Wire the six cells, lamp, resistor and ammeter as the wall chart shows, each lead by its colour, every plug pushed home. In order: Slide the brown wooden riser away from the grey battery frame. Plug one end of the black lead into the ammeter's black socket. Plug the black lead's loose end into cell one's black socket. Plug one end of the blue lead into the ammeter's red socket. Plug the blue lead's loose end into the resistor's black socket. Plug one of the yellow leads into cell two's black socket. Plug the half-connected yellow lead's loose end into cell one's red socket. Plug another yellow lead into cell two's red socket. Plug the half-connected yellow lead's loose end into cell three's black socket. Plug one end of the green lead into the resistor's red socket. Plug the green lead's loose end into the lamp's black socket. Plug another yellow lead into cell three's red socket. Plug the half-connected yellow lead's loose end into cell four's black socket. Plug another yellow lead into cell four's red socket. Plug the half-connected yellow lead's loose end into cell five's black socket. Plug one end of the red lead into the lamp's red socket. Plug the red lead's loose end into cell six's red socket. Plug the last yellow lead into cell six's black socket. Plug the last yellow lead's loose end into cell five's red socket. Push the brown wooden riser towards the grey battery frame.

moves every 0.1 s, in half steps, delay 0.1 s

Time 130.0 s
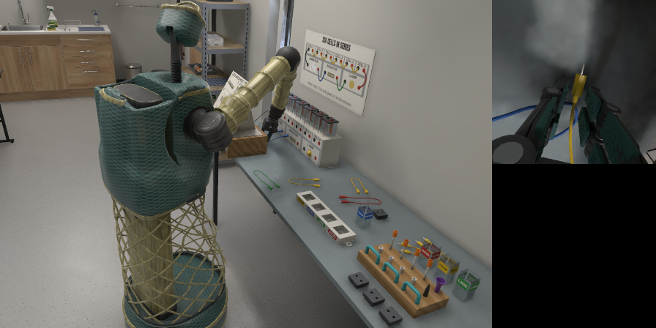C528 R540732773471595514405472489024e555590681

R499502499500500500476
hold
hold
hold
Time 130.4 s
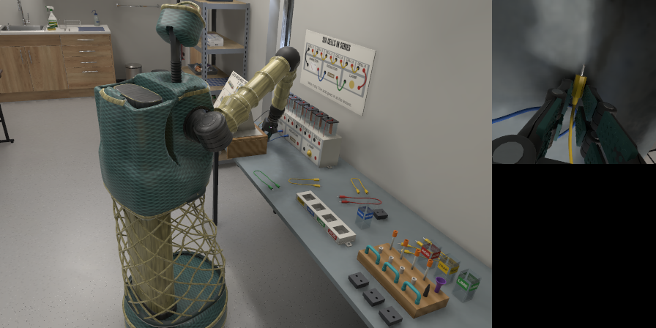C528 R540733772471595514404473489012e554590682

hold
hold
R511478499
R521456498
R525442499500496500500e509472473
